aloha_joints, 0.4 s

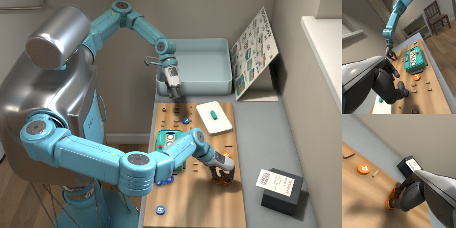R joints 98 25 -112 88 49 -62 90, 608 -131 47, 0 0 -100, 99 -16 0, 10, tips 15 29 124, 15 64 125, 6 44 74. L joints 100 74 -105 120 116 -35 -36, 421 198 130, -1 -24 -97, -42 88 -22, 6, tips 18 -32 106, 18 -62 108, 6 -43 74. Torso joints 267. Base. Camera 513 -891 1067, -7 73 -68, 100 5 -5
[1.739, 1.291, -1.829, 2.100, 2.024, -0.606, -0.631, 0.06, 0.018, -0.032, 0.106, 0.018, -0.062, 0.108, 0.006, -0.043, 0.074, 1.712, 0.441, -1.955, 1.540, 0.854, -1.079, 1.577, 0.11, 0.015, 0.029, 0.124, 0.015, 0.064, 0.125, 0.006, 0.044, 0.074, 0.267, 0.000, 0.000, 0.000]

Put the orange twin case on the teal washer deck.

[1.738, 1.291, -1.829, 2.099, 2.025, -0.606, -0.632, 0.06, 0.018, -0.032, 0.106, 0.018, -0.062, 0.108, 0.006, -0.043, 0.074, 1.703, 0.438, -1.953, 1.528, 0.856, -1.069, 1.572, 0.10, 0.015, 0.030, 0.124, 0.015, 0.065, 0.125, 0.006, 0.044, 0.074, 0.267, 0.000, 0.000, 0.000]
